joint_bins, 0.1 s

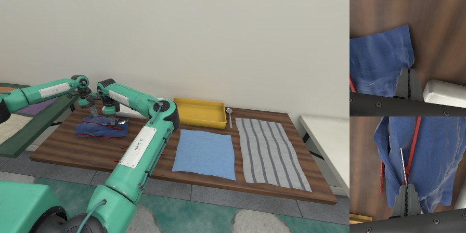R joints 101 20 -101 77 -76 83 -52, 670 -62 63, -2 5 -100, 95 31 -1, 2. L joints 93 13 -99 47 -67 84 -61, 763 81 26, -12 -24 -96, 99 -7 -10, 2. Torso joints 479. Base. Camera -41 -431 698, 78 4 -62, 8 -100 4

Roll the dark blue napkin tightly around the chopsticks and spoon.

128 128 128 128 128 128 128 7 128 128 128 128 128 128 128 8 128 128 128 128
